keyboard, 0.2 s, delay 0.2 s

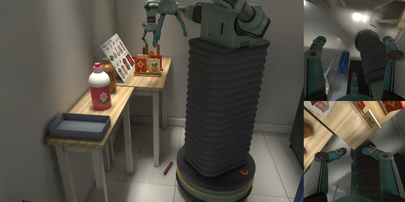R -8 450 1752, 0 100 0, 99 0 11, 46, tips 0 -31 147, 27 16 147, -27 15 147. L 67 262 1209, 0 100 0, -46 0 89, 142, tips 0 82 147, 71 -41 147, -71 -41 147. Base. Camera 1465, -1 45 89, 100 2 0

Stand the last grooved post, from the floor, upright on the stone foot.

B -5 18 6.3
